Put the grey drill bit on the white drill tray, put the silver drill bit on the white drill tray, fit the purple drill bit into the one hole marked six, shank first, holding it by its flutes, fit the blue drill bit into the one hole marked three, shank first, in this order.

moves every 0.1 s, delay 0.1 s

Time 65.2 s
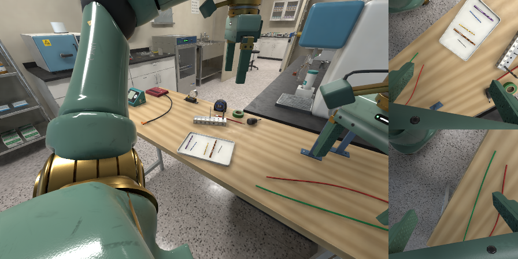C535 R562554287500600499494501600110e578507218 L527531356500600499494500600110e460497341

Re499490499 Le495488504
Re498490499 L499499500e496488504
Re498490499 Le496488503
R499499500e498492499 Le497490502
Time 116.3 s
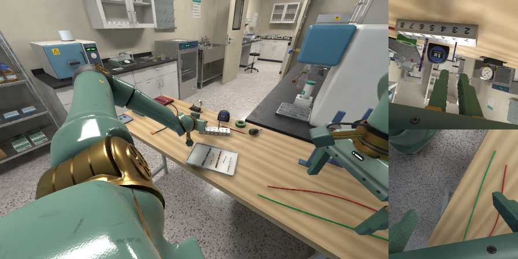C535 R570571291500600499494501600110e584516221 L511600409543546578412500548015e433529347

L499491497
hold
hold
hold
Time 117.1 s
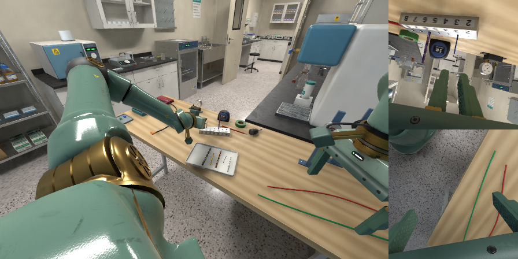C535 R570572291500600499494501600110e584516221 L510598408543545578412500548015e433527346

hold
hold
hold
hold
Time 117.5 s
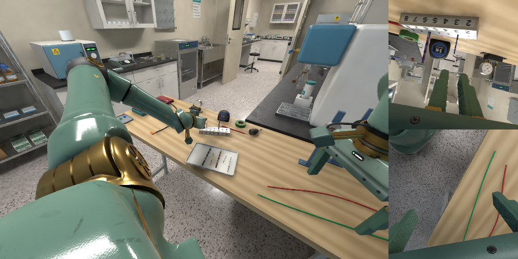C535 R570571291500600499494501600110e584516221 L510598408543545578412500548015e433527346

done
